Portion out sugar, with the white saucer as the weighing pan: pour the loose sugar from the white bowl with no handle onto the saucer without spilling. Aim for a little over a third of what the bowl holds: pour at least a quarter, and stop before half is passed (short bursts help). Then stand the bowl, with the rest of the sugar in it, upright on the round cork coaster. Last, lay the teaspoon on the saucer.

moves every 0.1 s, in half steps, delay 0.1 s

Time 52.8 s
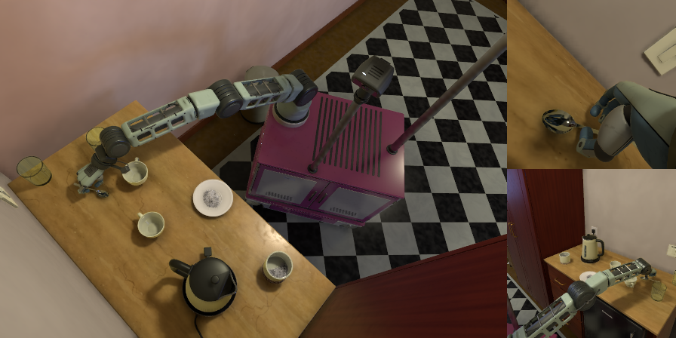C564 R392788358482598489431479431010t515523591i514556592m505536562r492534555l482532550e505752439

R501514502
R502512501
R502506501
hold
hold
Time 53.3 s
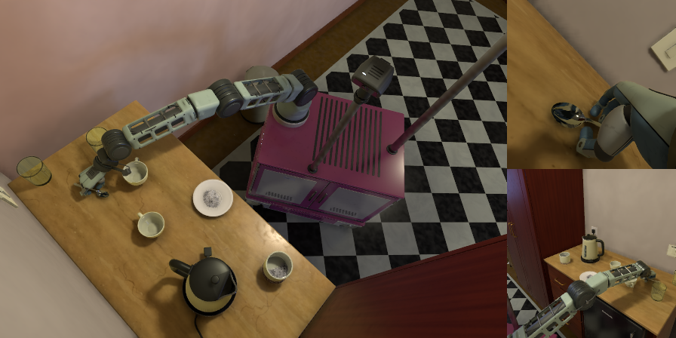C564 R392792358482598489431479431010t515523591i514556592m505536562r492534555l482532550e505752439

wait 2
R499494502t500505500i501495500
R497494503
Ri501495500
Ri500494500
R502496501i500495500
Rt500497500i501494500
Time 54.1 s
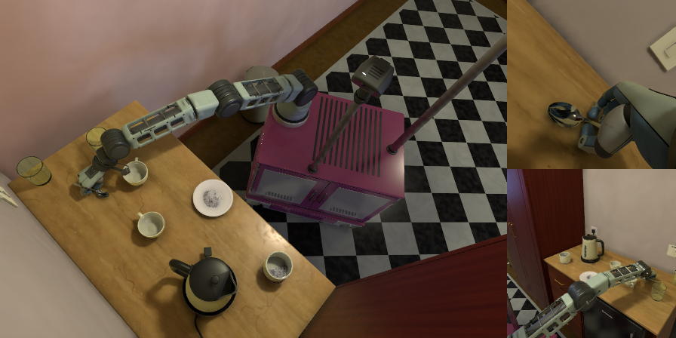C564 R391792358482598489431479431003t515528591i515550592m505536562r492534555l482532550e505753439

Rt500496500i501494499
Rt500500499i500498499
Rt500505499i500498498m500500498r500500499l501501499
Rt500505500i500498500m500501500r500499500l501500500
Rt500505500
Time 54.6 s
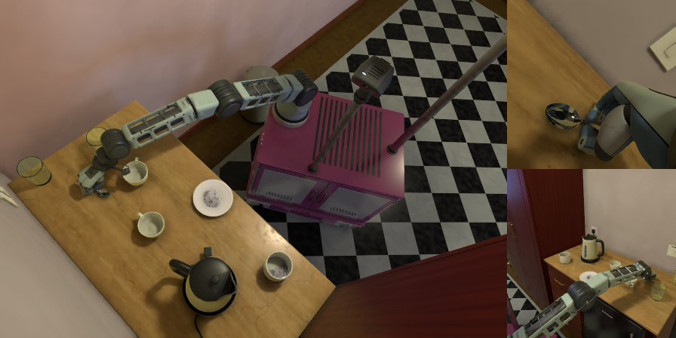C564 R391792358482598489431479431001t515527590i516544591m505536562r492534555l482533550e505753439

Rt500501500i500499500m500500501
Rt501502499i501497498m500500498r500500498l500501498
Ri501497497l500500498
Rt501504499i501495498m500500497r500500497
Rt500503499m500500497l500500498
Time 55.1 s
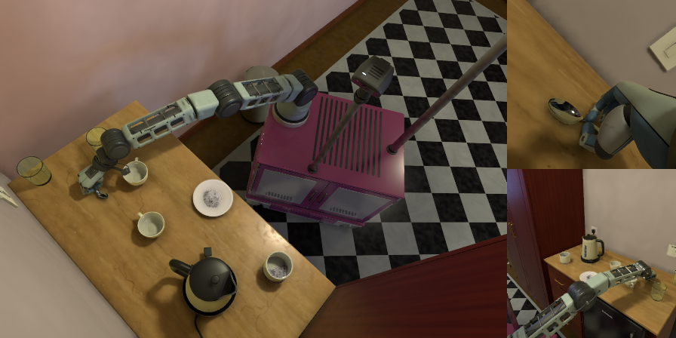C564 R391792358482598489431479431000t515530590i516544591m505537560r492534554l482533548e505753439

R502492501r500500498
R502482501i500497498m500500497r500501498
R506468505l500501499
R511456509
R514452512t500504499i501496498r500501499l500501499
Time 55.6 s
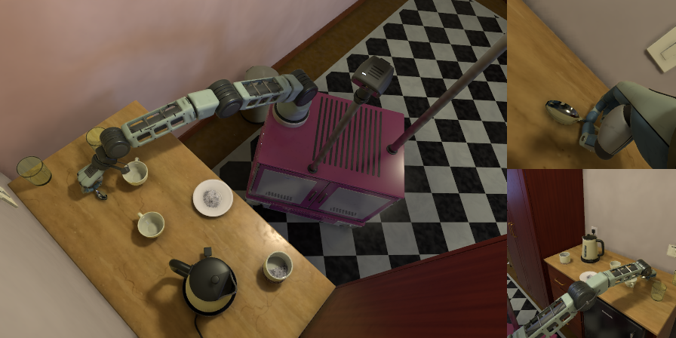C564 R391789358482598489431479431000t515530590i516543592m506537557r492534551l482533546e505752439

R514458511
R511472507
hold
hold
R502496501
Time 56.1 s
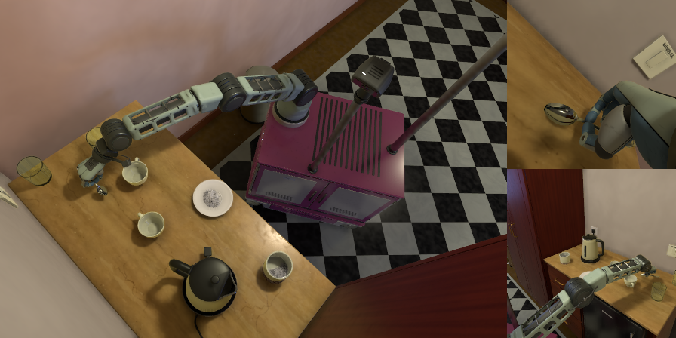C564 R394781360481598489431479431000t515530591i517542592m505537556r492535550l482534545e507745441

hold
hold
R509482508
R517464514499500498500
R530440522
R543432527501502496500e540432515
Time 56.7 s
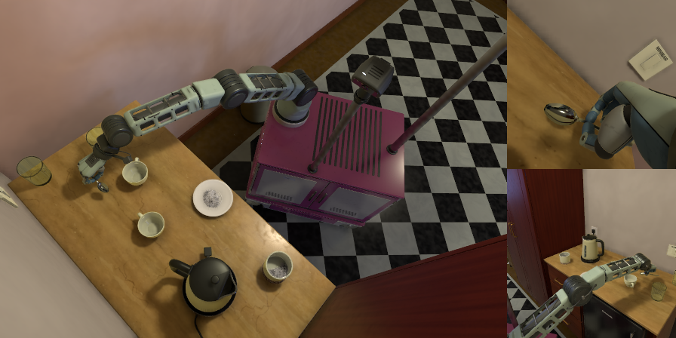C564 R396776362482598489430480431000t515530591i517542592m505537556r492535550l482534545e509742442

R565432520500502494500e556420512
R581450507500502492500
R592472493501502489500
R599492481501502489500
R602502478501502489500
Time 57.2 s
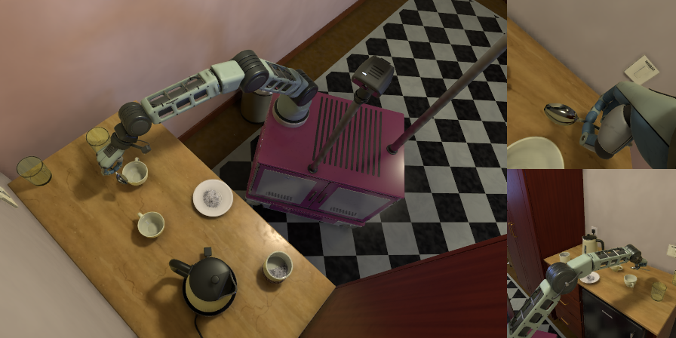C564 R416764364489599490428485432000t515530591i517542592m505537556r492535550l482534545e524721446

R602500478501502489500
R601502476501502489500
R599502476501504489500
R599500476501504489500
R599500476501502489500
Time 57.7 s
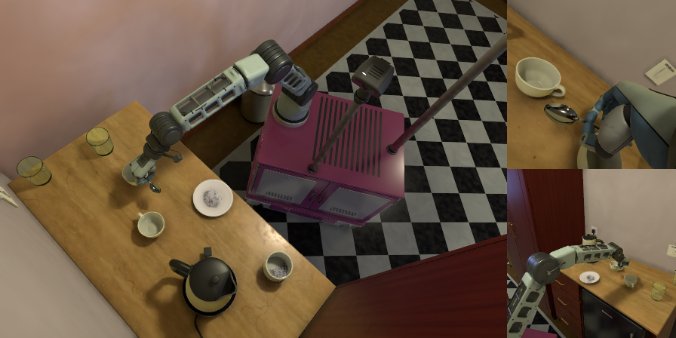C564 R444765357499600490425493434000t515530591i517542592m505537556r492535550l482534545e542708446

R603502475501502489500
R602504478501502489500
R594508480501502489500e551480497
R585516483502502491500
R573526485
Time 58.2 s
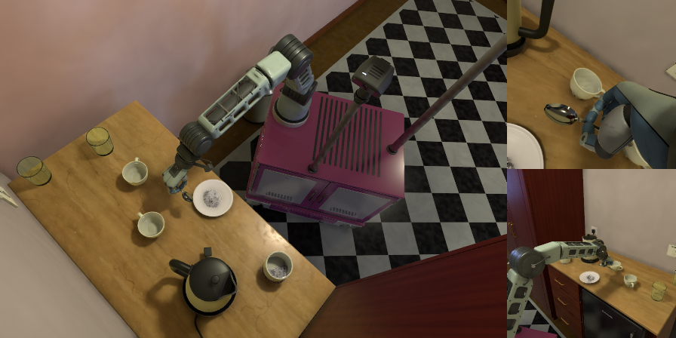C564 R471768351508599491423501436000t515530591i517542592m505537556r492535550l482534545e557701446

R561532488501500498500
R550536493499500498500
R543538496499500498500t501504498
R539540497
R536540495
